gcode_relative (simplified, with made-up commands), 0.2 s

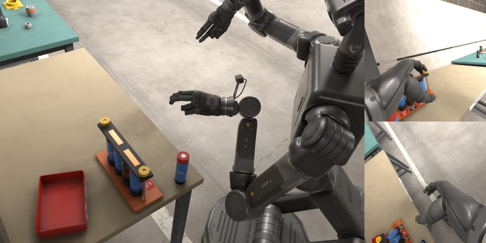R 468 -197 341, 49 62 -62, 12 -74 -66, 69, tips 15 5 125, 24 89 126, 6 89 125, -10 40 66, -21 39 60. L 443 75 227, 76 -12 -64, -61 -47 -63, 69, tips 15 -5 125, 24 -89 126, 6 -89 125, -10 -40 66, -21 -39 60. Base. Camera 253 859 925, 16 -70 -69, -95 -30 9

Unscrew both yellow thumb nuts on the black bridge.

T1 G91 G1 X0.2 Y-1.0 Z-0.3 A0.0 B0.0 C0.0 S69.5
T2 G91 G1 X0.2 Y-0.9 Z0.0 A0.0 B0.0 C0.0 S69.8
M100 (base) 34.4 -41.2 7.4
